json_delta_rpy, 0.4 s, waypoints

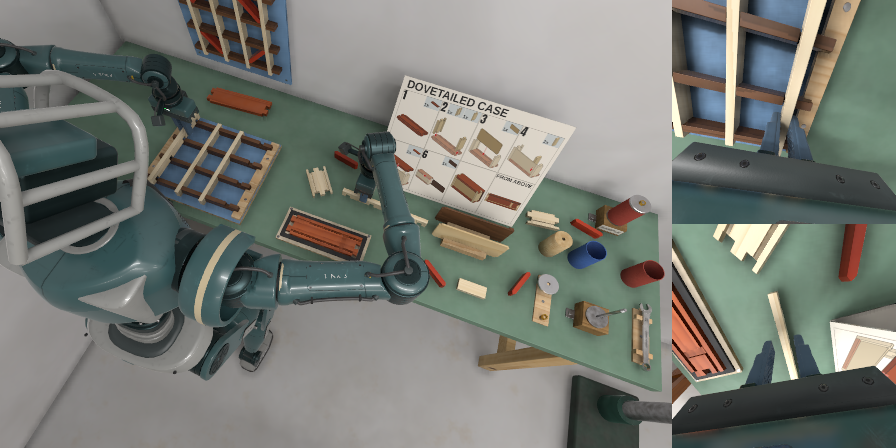R 434 -386 931, 0 0 -100, 100 -4 0, 28. L 436 168 929, 0 0 -100, -1 100 0, 11. Base. Camera -62 -432 1783, 40 10 -91, 35 -94 6

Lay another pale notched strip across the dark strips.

{"left": {"position": {"x": 0.1, "y": -0.7, "z": -10.3}, "grip": 0.00}}
